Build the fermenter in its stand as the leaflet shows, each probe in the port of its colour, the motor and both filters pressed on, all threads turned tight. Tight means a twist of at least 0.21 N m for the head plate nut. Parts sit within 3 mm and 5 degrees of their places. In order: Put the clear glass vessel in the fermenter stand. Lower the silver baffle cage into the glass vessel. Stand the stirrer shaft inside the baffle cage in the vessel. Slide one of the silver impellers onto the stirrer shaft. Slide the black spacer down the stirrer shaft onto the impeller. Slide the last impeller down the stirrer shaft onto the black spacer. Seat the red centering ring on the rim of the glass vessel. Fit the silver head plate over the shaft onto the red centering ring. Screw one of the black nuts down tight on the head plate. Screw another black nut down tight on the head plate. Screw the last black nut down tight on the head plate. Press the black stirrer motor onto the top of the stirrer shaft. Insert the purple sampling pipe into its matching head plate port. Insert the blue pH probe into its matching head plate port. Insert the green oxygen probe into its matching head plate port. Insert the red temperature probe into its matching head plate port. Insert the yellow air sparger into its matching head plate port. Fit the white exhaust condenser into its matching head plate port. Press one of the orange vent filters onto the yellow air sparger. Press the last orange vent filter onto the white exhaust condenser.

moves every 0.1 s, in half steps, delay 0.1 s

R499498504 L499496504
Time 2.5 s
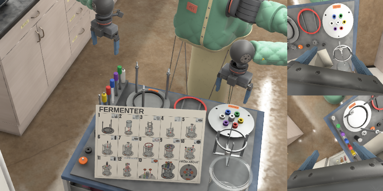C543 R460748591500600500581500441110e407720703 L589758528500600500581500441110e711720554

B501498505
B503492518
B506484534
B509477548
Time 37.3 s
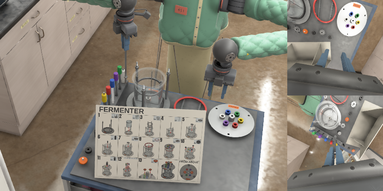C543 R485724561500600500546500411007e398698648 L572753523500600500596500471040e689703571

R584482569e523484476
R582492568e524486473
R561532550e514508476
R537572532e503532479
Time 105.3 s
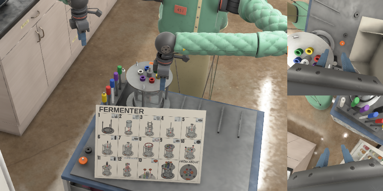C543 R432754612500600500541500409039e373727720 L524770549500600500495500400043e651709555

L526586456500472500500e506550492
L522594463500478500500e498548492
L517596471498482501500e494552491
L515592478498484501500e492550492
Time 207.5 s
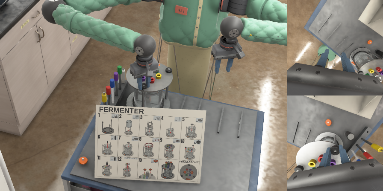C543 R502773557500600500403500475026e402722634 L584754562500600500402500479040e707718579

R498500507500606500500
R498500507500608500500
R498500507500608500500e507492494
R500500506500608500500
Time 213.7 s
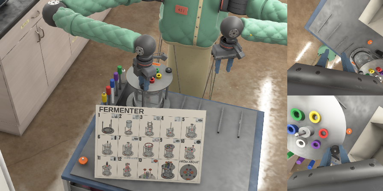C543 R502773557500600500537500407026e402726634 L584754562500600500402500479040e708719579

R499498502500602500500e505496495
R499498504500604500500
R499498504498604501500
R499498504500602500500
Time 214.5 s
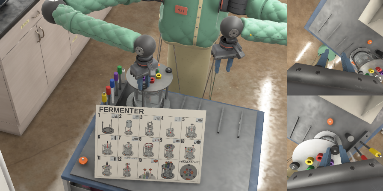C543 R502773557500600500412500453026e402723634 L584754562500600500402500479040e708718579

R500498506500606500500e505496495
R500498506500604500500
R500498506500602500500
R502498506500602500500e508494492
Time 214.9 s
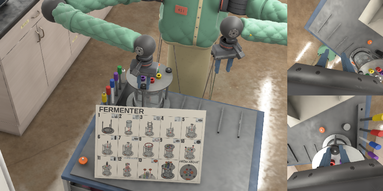C543 R502773557500600500405500530026e402721634 L584754562500600500402500479040e708718579

R502498506500602500500
R502498506500604500500
R502498506500604500500e505494495
R502498506500602500500
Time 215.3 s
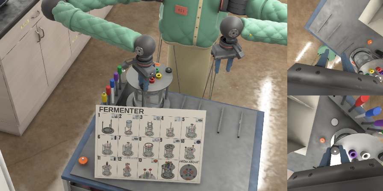C543 R501773557500600500454500589026e402719635 L584754562500600500402500479040e708719579

R502498506500594500511
R501498504500558500500
R501498504500520500500
hold
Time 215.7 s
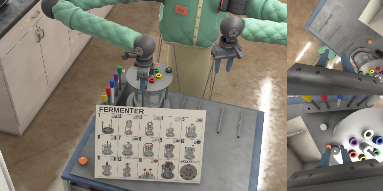C543 R502773557500600500516500599037e402717635 L584754562500600500402500479040e708719579

R499496502498492501500
R499498502500456500500
R499498502500418500500e502514493
R499498502499400498500
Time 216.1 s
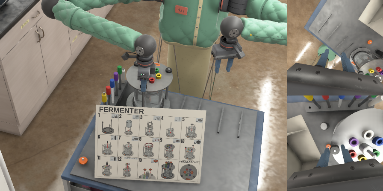C543 R502773557499600500495500600037e402718635 L584754562500600500402500479040e708719579

R499496504500396500500e504512493
R499498504500398500500
R501496502500396500500
R499498502500396500500
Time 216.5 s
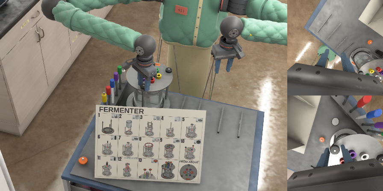C543 R502773557500600500433500574037e402720635 L584754562500600500402500479040e708719579

R499498502500398500500e504510493
R499498502500398500500
R499496502500396500500
R499498504500398500500
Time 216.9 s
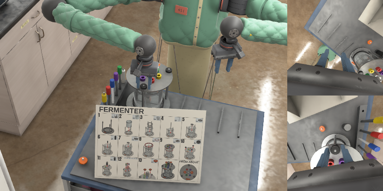C543 R502773557500600500400500505037e402722634 L584754562500600500402500479040e708719579

R499498502500398500500e504512493
R499498502500396500500
R499496502499398498500
R499498504499394498500e503514495
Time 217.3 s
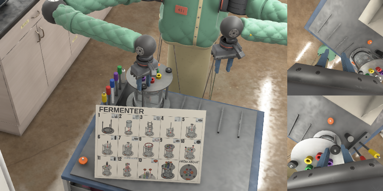C543 R502773557499600500425500434037e402724634 L584754562500600500402500479040e708719579

R499498502500398500500
R499496502500398500500
R499498502500396500500
R499498502500396500500e506508492
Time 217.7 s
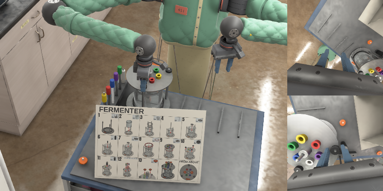C543 R502773557500600500495500400037e402726634 L584754562500600500402500479040e708719579

R499498504500398500500
R499496504500398500500
R499496502500396500500
R499498502500398500500e504512493
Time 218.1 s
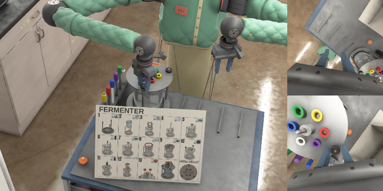C543 R502773557500600500567500426037e402727634 L584754562500600500402500479040e707719579

R499498502500396500500
R499498502500396500500
R499498502500398500500e503510495
R499496502500396500500
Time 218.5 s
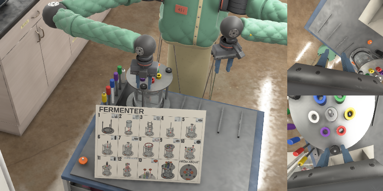C543 R502773557500600500600500494037e402729633 L584754562500600500402500479040e708718579

R499496504500406500500
R499498504500440500500
R499498502500478500500
hold
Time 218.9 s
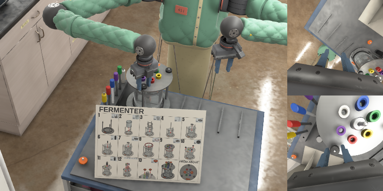C543 R502773557500600500582500557037e402730633 L584754562500600500402500479040e708719579

R499498502498500501463
hold
R499498502500502500500
hold
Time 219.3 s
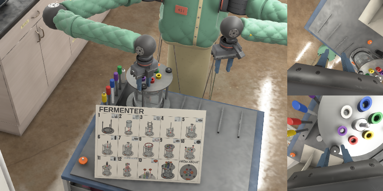C543 R502773557499600500582501558027e402730633 L584754562500600500402500479040e708719579

hold
hold
R501498504500544500500e503500495
R501498504499586498500
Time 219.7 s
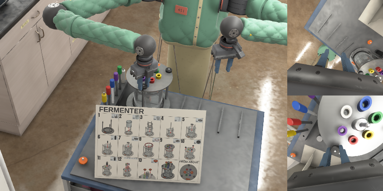C543 R502773557499600500589501545026e402730633 L584754562500600500402500479040e708718579

R501498504499600498500
R501498504500604500500e505496495
R501498504499604498500
R501498504499606498500
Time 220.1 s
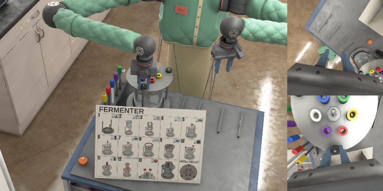C543 R502773557499600500598501480026e402728633 L584754562500600500402500479040e708718579

R499498504500602500500
R499498504500604500500e505494495
R499498504499604498500
R499498504498604501500
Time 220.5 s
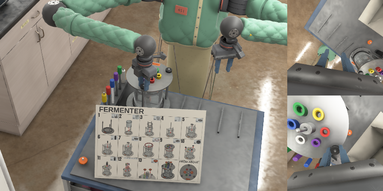C543 R502773557500600500555500417026e402727633 L584754562500600500402500479040e708719579

R499498504498604501500
R499498504499602498500e505500495
R499498504500604500500
R499498504498602501500
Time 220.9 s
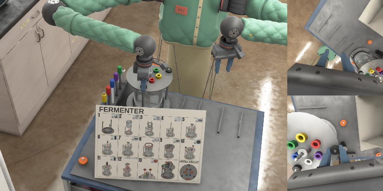C543 R502773557500600500470500405026e402725634 L584754562500600500402500479040e708718579

R499498504498602501500e505498495
R499498504500604500500
R499498504500604500500e507492494
R499498504498602501500
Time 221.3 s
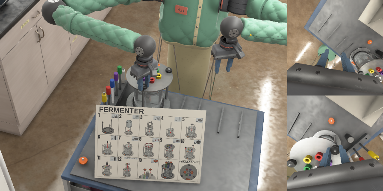C543 R502773557500600500411500454026e402723634 L584754562500600500402500479040e708719579

R499498504498602501500
R499498504500602500500
R499498504500604500500e508494492
R499498504500604500500
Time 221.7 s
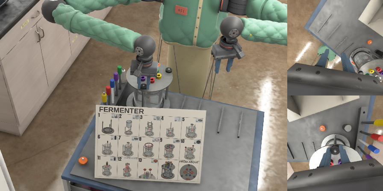C543 R502774557500600500402500520026e402722634 L584754562500600500402500479040e708719579

R499498504500604500500
R501498504500602500500
R501498504500602500500e505492495
R501498504500602500500
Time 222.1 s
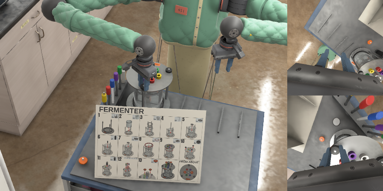C543 R502774557500600500446500584026e402720635 L584754562500600500402500479040e708719579

R501498504500602500500
R501498504500596500511
R501498504500560500500
R501496504500520500500
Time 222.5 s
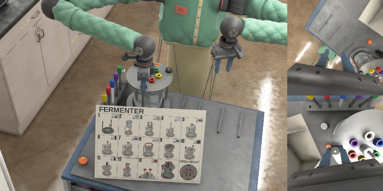C543 R502774557500600500514500599036e402718635 L584754562500600500402500479040e708719579

hold
R497496503500492500500
R497498503500456500500e506504492
R499498502500418500500
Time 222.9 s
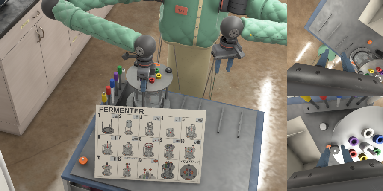C543 R502773557500600500511500599037e402718635 L584754562500600500402500479040e708719579

R499498502500400500500
R499498502500396500500
R499498502500394500500e502516493
R499496504500398500500
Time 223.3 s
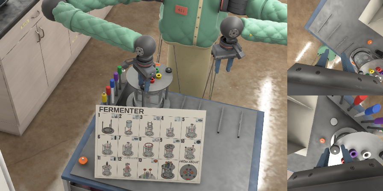C543 R502774557500600500441500580037e402720634 L584754562500600500402500479040e708719579

R499496504500396500500
R499498502500398500500e504512493
R499498502499398498500
R499498502499396498500
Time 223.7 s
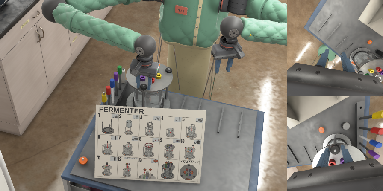C543 R502773557500600500401500515037e402722634 L584754562500600500402500479040e708719579

R499498502500396500500
R499496502500398500500e504510493
R499496502500398500500
R499498504500398500500
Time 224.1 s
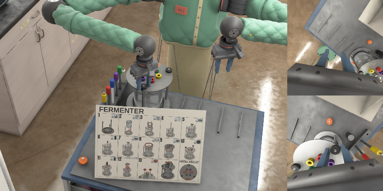C543 R502773557500600500426500433037e402724634 L584754562500600500402500479040e708719579

R499498504500396500500e504514493
R499498502500396500500
R499498502500396500500
R499498502500398500500e503510495
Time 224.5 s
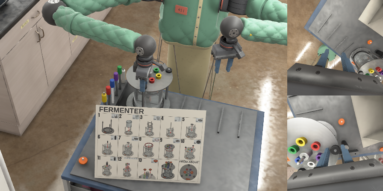C543 R502774557499600500485500401037e402725634 L584754562500600500402500479040e708718579

R499496502499396498500
R499496502500396500500
R499498504500396500500
R501498504500396500500e504512493
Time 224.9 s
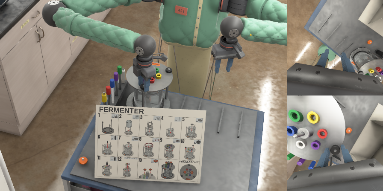C543 R502773557500600500568500426037e402728634 L584754562500600500402500479040e708719579

R499498502500398500500
R499498502500398500500e506508492
R499498502500398500500
R499496502500396500500
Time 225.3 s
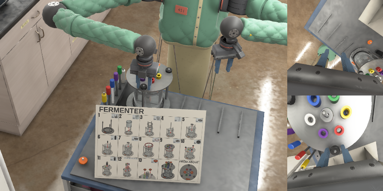C543 R502774557500600500600500495037e402729633 L584754562500600500402500479040e708719579

R499498502500396500500
R499498502500404500500e503506495
R499496502500442500500
R499496504500480500500
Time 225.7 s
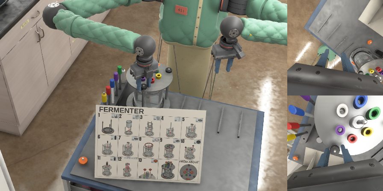C543 R502774557500600500584500554037e402730633 L584754562500600500402500479040e708719579

hold
R499498502500500500463
hold
hold
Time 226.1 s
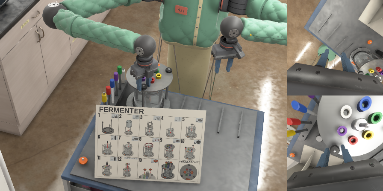C543 R502774557500600500582500557037e402730633 L584754562500600500402500479040e708719579

hold
hold
hold
hold
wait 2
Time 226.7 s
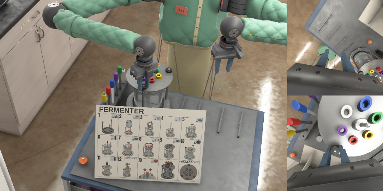C543 R502774557500600500582500557026e402730633 L584754562500600500402500479040e708719579

hold
R501498504500544500500
R501498504500588500500
R501498504500604500500
R499498504500606500500e505498495
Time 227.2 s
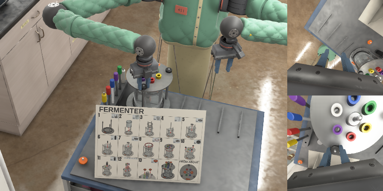C543 R502774557500600500596500529026e402730633 L584754562500600500402500479040e708719579

R499498504500604500500
R499498504500602500500
R499498504500602500500e505496495
R501498504500606500500
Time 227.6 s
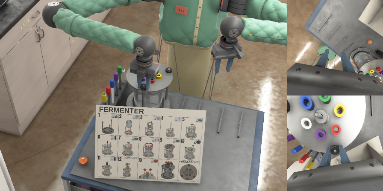C543 R502774557500600500583500445026e402728634 L584754562500600500402500479040e708718579

R501498504500606500500
R499498504500604500500
R499498504500606500500e505498495
R499498504500606500500
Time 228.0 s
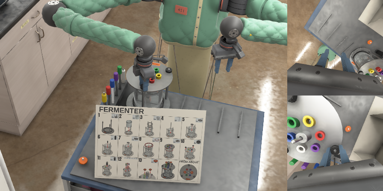C543 R502774557500600500529500404026e402727634 L584754562500600500402500479040e708718579

R499498504500604500500
R499498504500602500500e508496492
R499498504500602500500
R499498504500604500500
